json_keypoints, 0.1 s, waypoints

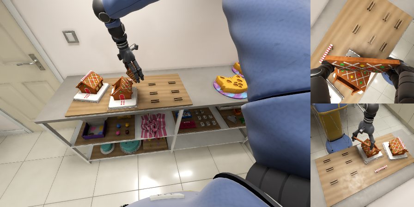R 821 -62 211, 8 -19 -98, -93 -37 0, 134, tips 0 -80 177, 15 77 179, -15 76 179. Base. Camera 136 -24 614, 68 -18 -72, -26 -97 0
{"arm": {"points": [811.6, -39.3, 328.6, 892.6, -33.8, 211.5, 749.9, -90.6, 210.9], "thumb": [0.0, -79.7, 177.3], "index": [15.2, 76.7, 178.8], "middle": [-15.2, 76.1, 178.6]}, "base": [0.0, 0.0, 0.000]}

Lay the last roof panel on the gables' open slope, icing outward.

{"arm": {"points": [820.8, -4.5, 332.4, 893.0, -2.7, 213.9, 757.7, -35.6, 212.8], "thumb": [0.0, -72.8, 179.1], "index": [15.2, 73.2, 179.7], "middle": [-15.2, 67.8, 180.3]}, "base": [0.0, -0.1, -0.001]}
